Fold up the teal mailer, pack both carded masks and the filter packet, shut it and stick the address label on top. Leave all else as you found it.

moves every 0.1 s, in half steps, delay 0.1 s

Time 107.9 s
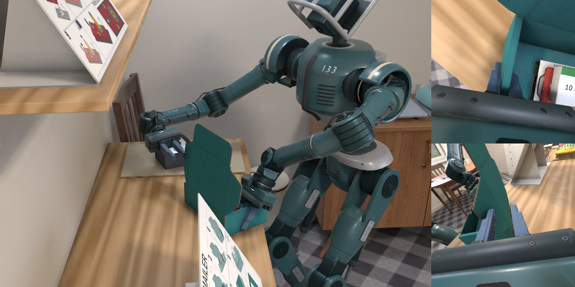C525 R469682622553517417416500446036e496675717 L516718577455585473447499585009e582630546

R524500476
R530500468
R538500457
R541500447500500500493
R538500448
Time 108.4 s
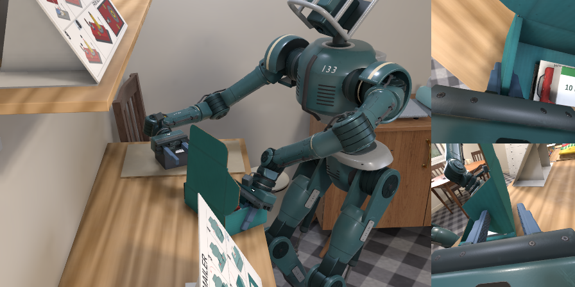C525 R476682615554517418416500445050e498677714 L516718577456585473446498584009e582630546

R533500454500500500480
R520500465
R509500471500500500484
R510500464
R516500456500500500490
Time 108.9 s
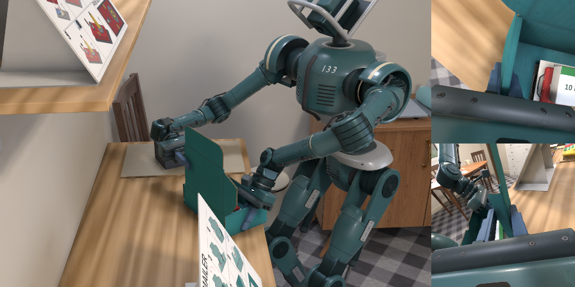C525 R481682605554517418417500445018e498678708 L516718577457586472445499584009e582630546

R509500471500500500489
R501502489500500500494
R500504496500502500495
R500504496500502500495
R501504494502502501495
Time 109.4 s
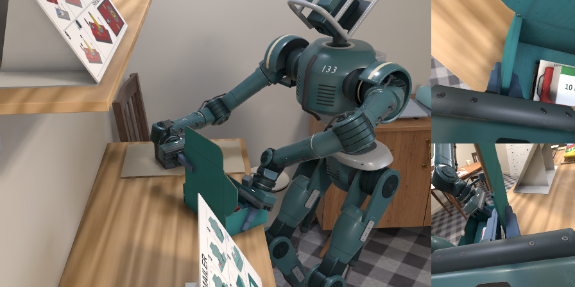C525 R482681601555517418417500444010e498678705 L516719576457586473445499583009e582630546

hold
hold
R502504496
L495500504497502501510
R500504500 L495500504497502501504
R497504501 L498500504497502501518
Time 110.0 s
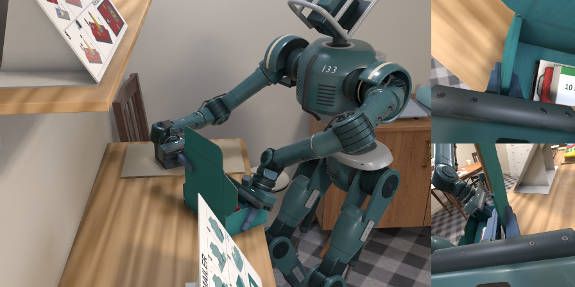C525 R482681601555517418417499444010e498677705 L516718577456586473445498584013e582630546

R495504504
R495504506 L500494500498500499500
R495502506 L500458500
R496500503502502501500 L500416500500498500500
R497500501 L506404497510494498500
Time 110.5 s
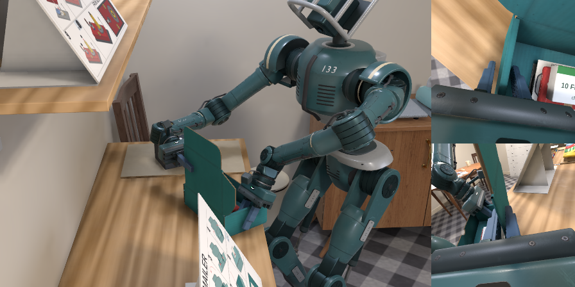C525 R481682602554516418417500445010e498678706 L515709577456585472445499584028e583624545

L514418489521490495500
L524448481536482492500
L530472477548476489494
L534486475556472488500
L532488474557472489500
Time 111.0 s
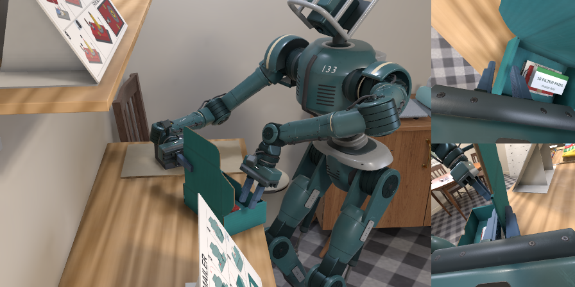C525 R481682602554517418416500445010e498678706 L521697573465593493433480572023e601619539

L526488475557472489500
L520486479557472489494
L510486480557472489500
L502486479557474489500
L493486478557474489500
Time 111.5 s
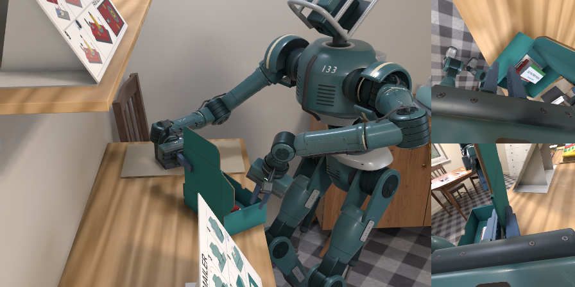C525 R481682602554517418416500445010e498678706 L526693566471590533416459535016e613626535

L489484478556472488494
L482484479557472487500
L477484479557472489500e478528502
L471484478557472489500
L468484474557472489497
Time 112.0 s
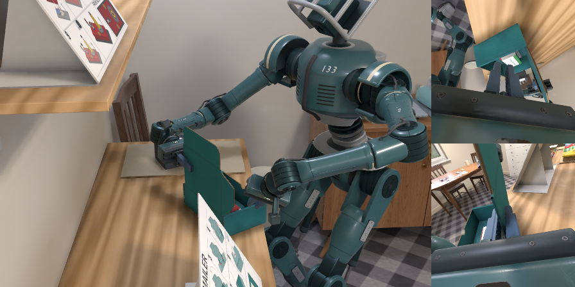C525 R481682602554517418416500445010e498677706 L522689560467566567408462491010e610634536

L466484475556474488500
L465484473556472488500
L465482473556472488500
L462484478555472490495
L455488504542478493500
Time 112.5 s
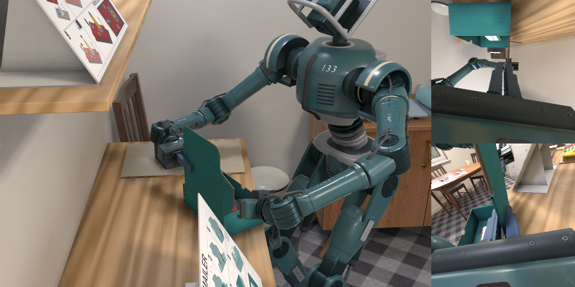C525 R481682602554517418416500445010e498677706 L512684553453531582412487454001e601645539

L454492532528486494507
L478496547515492497500
L509500548504496500517
L524500537
L517500532500502500518e525490491
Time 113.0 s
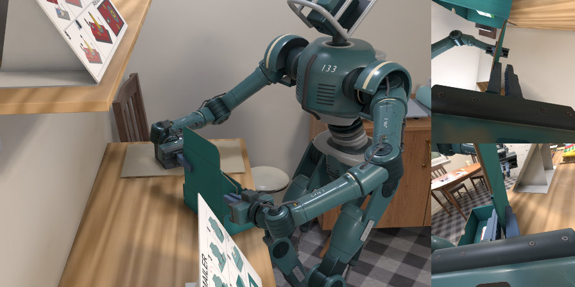C525 R481682602555516418417500444010e498677706 L507683561445518582417500445016e605648539

L507500526
L500500522500500500518
L494500524
L489502530500502500510
L480502544
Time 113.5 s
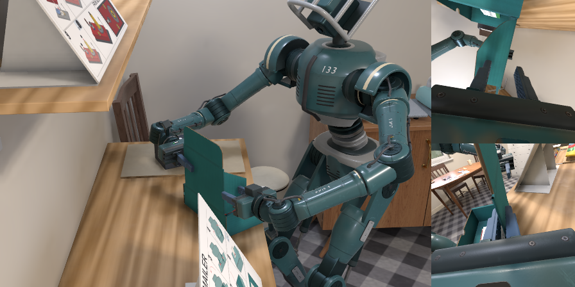C525 R481682602556517419418500443010e498678705 L508682568445518582417500444047e606647538

L471502555500500500496
L468502558
L467500555500500500483
L471500539
L477500522497502501481
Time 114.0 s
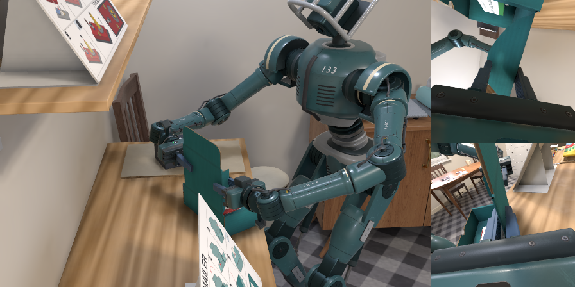C525 R481682603555517418417500444010e498678706 L500683580445517582417500444032e600649540

L484500510
L487500504500502500484
L487500502
L492502503500502500495
L494502503
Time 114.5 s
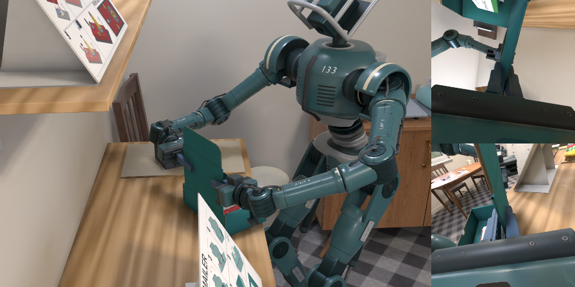C525 R481682603555517418417500444010e498678706 L497683581445518582417500445008e597649541

hold
hold
L496502503
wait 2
L498502504500500500510
L501502503500500500519
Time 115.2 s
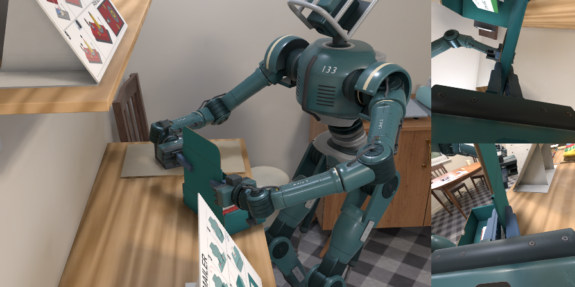C525 R481682603555517418417500444010e498678706 L496683580446518582416500445008e596649542

L504502502e505494498
L509500496500498500522e509492496
L517498489
L526500480500500500511
L539500455498500499500
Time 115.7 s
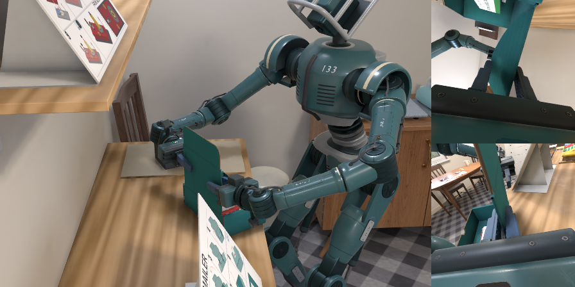C525 R481682602554517417416500445010e498678706 L499683579446518582416500445044e600648540

L544498437496500498487
L523494431488500494500
L492490442480500487479
L473484457473500482500
L470480471468500479483
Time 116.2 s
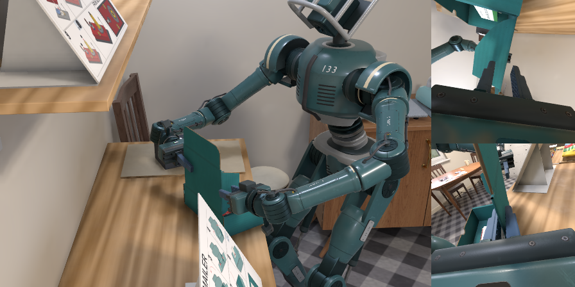C525 R481682602554517418416500445010e498678706 L504681564447530580417500445020e601642539

L468470488459500474500e459420506
L467464503455500470489e452408514
L465464516451500468500e444404525
L466468525451498468500
L469468534453500469500
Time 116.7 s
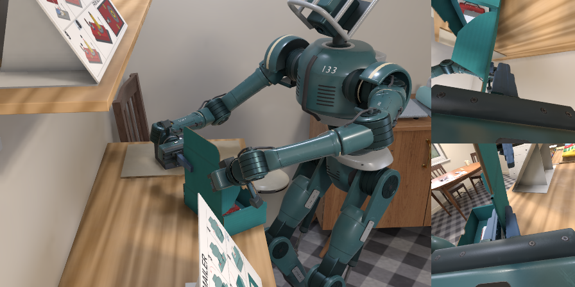C525 R481682602554517418416500445010e498678706 L495673564461569560416500445000e587619544

L472474537457500471500
L471472539457498473500
L473472540457498473500
L474470541457500473500
L474472541458500472500
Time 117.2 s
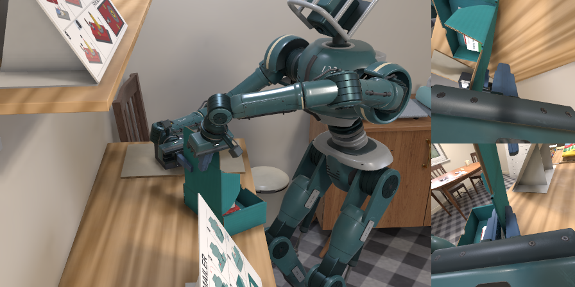C525 R481682602554517418416500445010e498678706 L487666574482595527417500445000e570603562

L472472546464500474500
L470474557470500480500
L468478574480500487500
L467484584489500494500
L477492558
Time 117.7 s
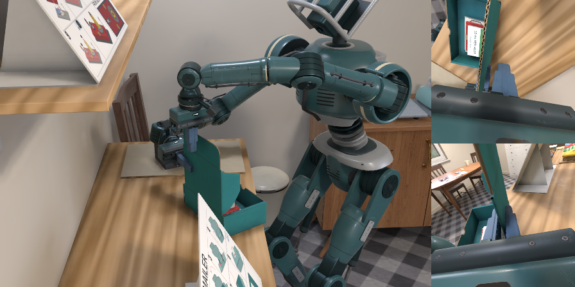C525 R481682602554517418416500445010e498678706 L479659589500600500417500445000e554603588

L491498522
hold
L501500498
hold
hold
